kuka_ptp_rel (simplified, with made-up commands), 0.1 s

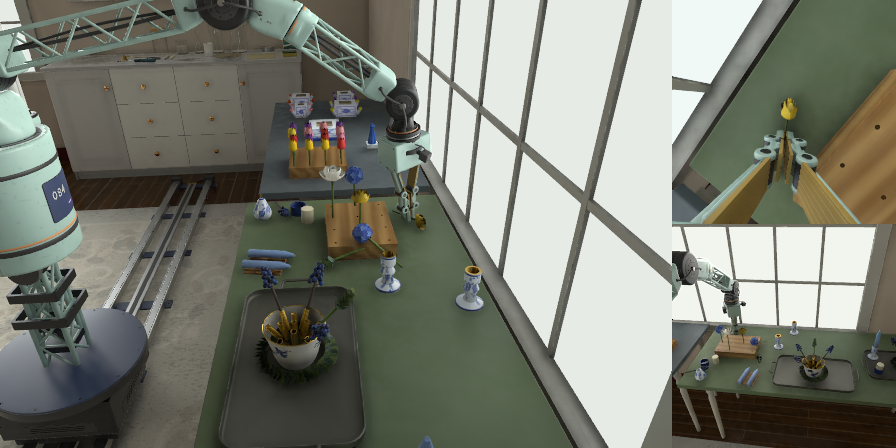R joints 3 74 52 6 49 53, 1108 -38 28, 10 7 -99, -87 -49 -12, 1. Torso joints 158. Base. Camera 849 -1296 689, 4 88 -48, 100 -6 -3

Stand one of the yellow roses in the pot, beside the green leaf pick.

PTP_REL {A1 0.23, A2 -0.45, A3 0.12, A4 0.05, A5 0.38, A6 -0.48}
GRIP(0.0)
